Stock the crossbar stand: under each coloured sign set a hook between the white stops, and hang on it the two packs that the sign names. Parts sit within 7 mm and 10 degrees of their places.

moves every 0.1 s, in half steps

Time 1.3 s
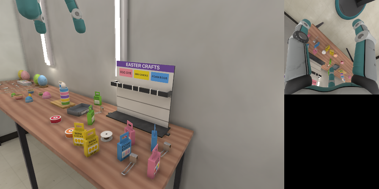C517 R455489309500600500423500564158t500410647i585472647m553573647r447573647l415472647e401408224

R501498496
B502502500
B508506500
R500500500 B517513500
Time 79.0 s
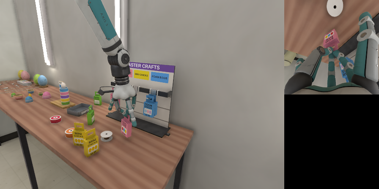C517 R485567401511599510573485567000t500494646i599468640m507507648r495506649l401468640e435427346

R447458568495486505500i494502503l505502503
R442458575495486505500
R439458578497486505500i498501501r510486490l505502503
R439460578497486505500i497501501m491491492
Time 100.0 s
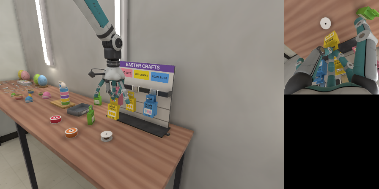C517 R470553417501600503544497590000t500494646i589471645m506507647r494506648l403468641e426424348

R573468556500520498500
R559474547500516500500l503501502
R542482534502512500500
R523490520
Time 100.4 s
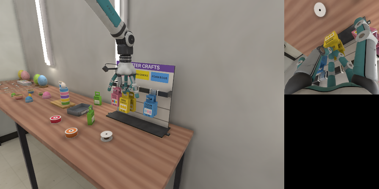C517 R482548427501600503553497585000t500494646i589471645m506507647r494506648l406470643e432431353

R510494508
R502498502m490490492l500500499
R502500498500502500500
hold
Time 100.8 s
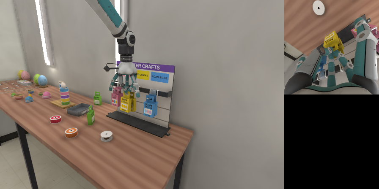C517 R482548428501600503554497584000t500494646i589471645m506507647r494507648l407470643e432432354

R500498498l503501501
Rl504501502
hold
hold
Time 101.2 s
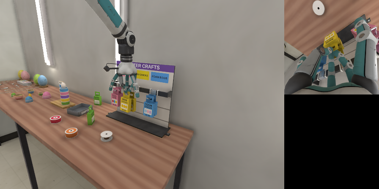C517 R482548428501600503554497584000t500494646i589471645m506507647r494507648l410471645e432432354

R502498500498498502500
R505498503495496503500
R506498507491496504500
R506498507491498506500
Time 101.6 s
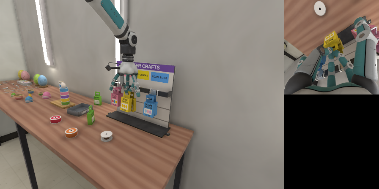C517 R483548429499600498552502585000t500494646i589471645m506507647r494507648l410471645e434434356

R506498507
R505500505498498502500
R505498505
R506498507500500500500
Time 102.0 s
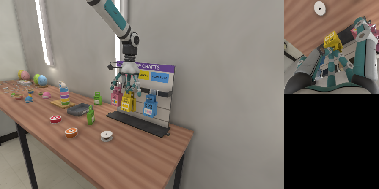C517 R484548431497600496551505586000t500494646i589471645m506507647r494507648l410471645e435437359

R508500507
R505502505
R505500505502500498500
R505500505504500497500
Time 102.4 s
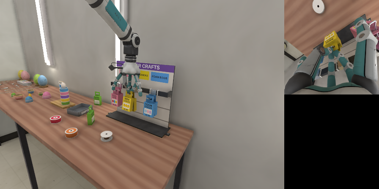C517 R485549433498600497552504585000t500494646i589471645m506507647r494507648l410471645e436439360

R505500505505500497500
R507502505507500496500
R505500505509500494500
R505500505511500494500
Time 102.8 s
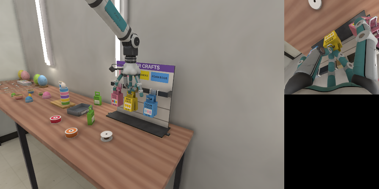C517 R487550435501600502552497586000t500494646i589471645m506507647r494507648l410471645e436438359

R503498505511500494500
R505500503509500494500t500509494m493492494r508491493
R505500503507500496500t500503498m497497498r503497498
R502500502t500499500m500501500r500501500
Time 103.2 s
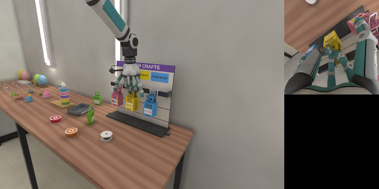C517 R488550437505600508552491585001t500493646i589471645m506507648r494507648l410471645e435436358

Rm500501500
Rt500499500m500501500r500501500
Rm500500499r500500499
Rt500497499m501502499r498502499
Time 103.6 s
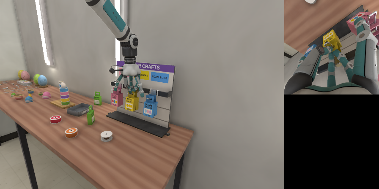C517 R488550437505600508552490585005t500491646i589471645m507509648r493509648l410471645e435437358

Rt500493499i508497496m503504499r497505499l492497496
Rt500493500i513496492m502504499r498504499l487496492
Rt500496501i516495490l487496492
Ri513496491m500501500l487496491
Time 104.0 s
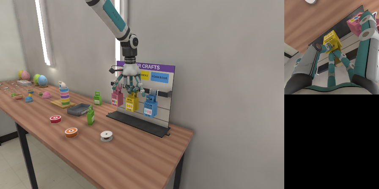C517 R488550437505600508552490585014t500485646i602467638m509512647r491512647l399467638e435436358

Ri510496493l490497492
R501492496i508497493l491497493
R499482496l494498495
R494470489t500496500m502502500r499502500
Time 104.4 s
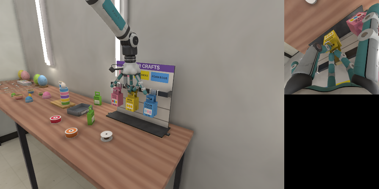C517 R487548437505600508552490585014t500485647i609464633m509512647r491512647l388464630e435436358

R487464476t500493500m504505500r497505500
R475460456t500490500i502499498m506508500r495508500
R463460438t500490500i504499496m506509500r494509500
R456458427l499500499
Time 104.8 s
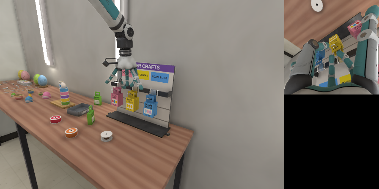C517 R481540427505599509552490585034t500474647i608465634m515520647r486520647l388464630e429427350

R456460425r497504500
R462464436498500500500
R472474453
R481484469
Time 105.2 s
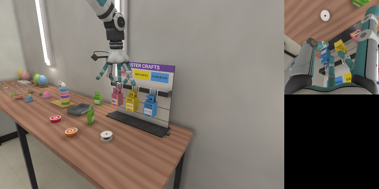C517 R474533415505600508552490585040t500472647i608465633m516522647r484523647l387464629e422418339

R490490482
R496494491
R499496494
hold
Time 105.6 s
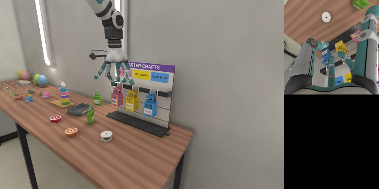C517 R473533414505600508552491585040t500472647i608465633m516523647r484523647l387464629e421417337

hold
hold
hold
hold
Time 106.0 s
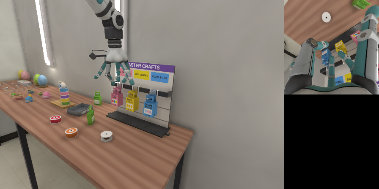C517 R473533414505600508552491585040t500472647i608465633m516523647r484523647l387464629e421417337

hold
hold
hold
hold
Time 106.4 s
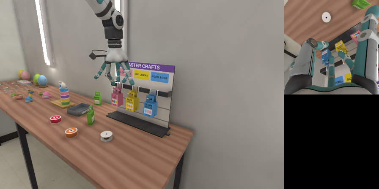C517 R473533414505600508552491585040t500472647i608465633m516523647r484523647l387464629e421417337

done
